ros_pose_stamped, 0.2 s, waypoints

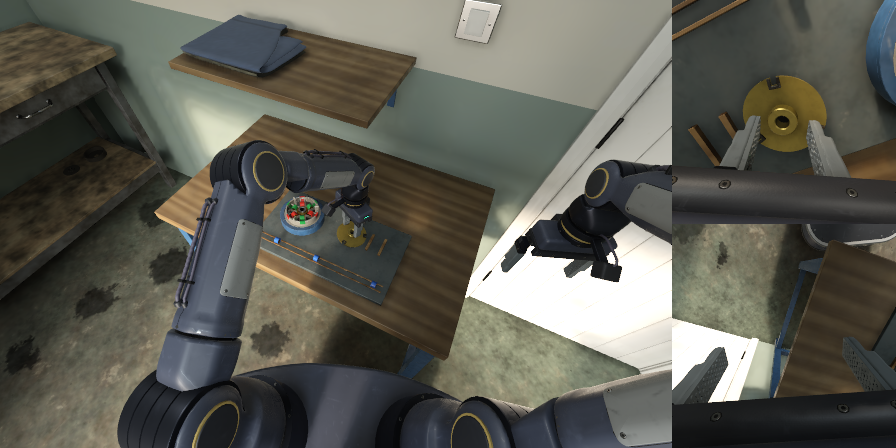R 367 -357 261, 0 0 -100, 0 100 0, 110. L 581 11 58, 0 0 -100, 77 63 0, 44. Base. Camera 47 6 784, 60 6 -80, 10 -100 0
right_pose: {position: {x: 0.3674, y: -0.3572, z: 0.2611}, orientation: {x: 0.000, y: -1.000, z: 0.000, w: 0.001}}
right_gripper: {position: 0.1100}
left_pose: {position: {x: 0.5811, y: 0.0108, z: 0.0578}, orientation: {x: -0.427, y: -0.904, z: -0.001, w: 0.000}}
left_gripper: {position: 0.0439}
base: {forward: 0.0000, left: 0.0000, turn_left: 0.000}

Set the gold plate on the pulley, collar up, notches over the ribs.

right_pose: {position: {x: 0.3674, y: -0.3567, z: 0.2612}, orientation: {x: 0.000, y: -1.000, z: 0.000, w: 0.001}}
left_pose: {position: {x: 0.5802, y: 0.0063, z: 0.0468}, orientation: {x: -0.424, y: -0.904, z: -0.058, w: -0.007}}
base: {forward: 0.0004, left: 0.0000, turn_left: 0.000}
